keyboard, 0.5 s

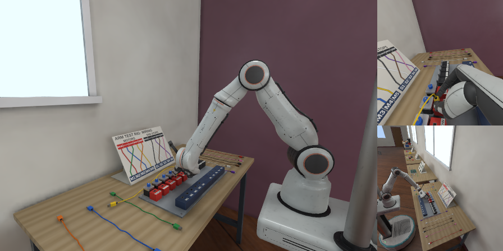R -57 449 943, -52 73 46, 66 -1 75, 2, tips 18 49 176, 23 80 177, 9 64 89, -14 62 79, -32 59 72. Base. Camera 533, 0 19 98, 100 -2 0

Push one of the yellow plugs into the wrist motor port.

> d1 r11 x2 thumb 0 4 -2 index 0 -4 -2
